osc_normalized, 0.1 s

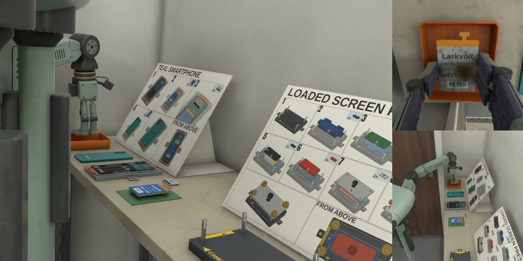R 865 -130 62, 10 -5 -99, -94 -34 -7, 51. Base. Camera -461 -249 333, 97 -16 -19, -15 -99 8

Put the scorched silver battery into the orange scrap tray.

[0.000, -0.005, -0.056, 0.020, 0.032, 0.001, 0.22, 0.000, 0.000, 0.000]
